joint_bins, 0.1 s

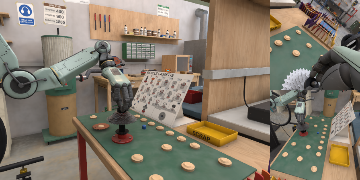R joints -20 19 99 -40 -112 74, 597 62 148, 1 0 -100, 33 -94 0, 25, tips 24 36 147, 30 80 149, 8 81 150, -13 52 68. Torso joints 780. Base. Camera 456 -625 340, 27 95 -18, 96 -28 0

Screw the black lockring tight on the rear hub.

128 129 127 128 127 130 10 124 125 129 129 130 128 128 129 128 128 128 128 128 128 128 128
